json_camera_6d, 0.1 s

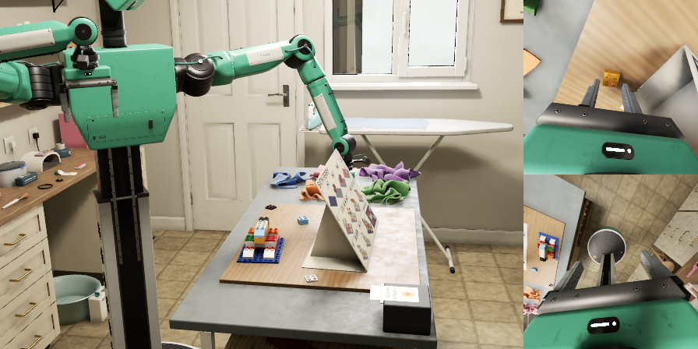R -435 -151 1538, 3 96 27, -92 13 -36, 110. L 300 96 2210, 3 96 27, 18 26 -95, 42. Base. Camera 1604, -3 -96 -27
{"right": {"position": [-0.435, -0.151, 1.538], "rotation": [0.386, 0.240, -0.891, -0.922, 0.133, -0.363], "gripper": 0.110}, "left": {"position": [0.300, 0.096, 2.210], "rotation": [0.984, -0.075, 0.161, 0.175, 0.261, -0.949], "gripper": 0.042}, "base": [0.000, 0.000, 0.000]}

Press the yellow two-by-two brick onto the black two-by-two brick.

{"right": {"position": [-0.435, -0.151, 1.538], "rotation": [0.386, 0.239, -0.891, -0.922, 0.134, -0.363], "gripper": 0.110}, "left": {"position": [0.301, 0.104, 2.213], "rotation": [0.984, -0.075, 0.161, 0.176, 0.261, -0.949], "gripper": 0.042}, "base": [0.000, 0.000, 0.000]}
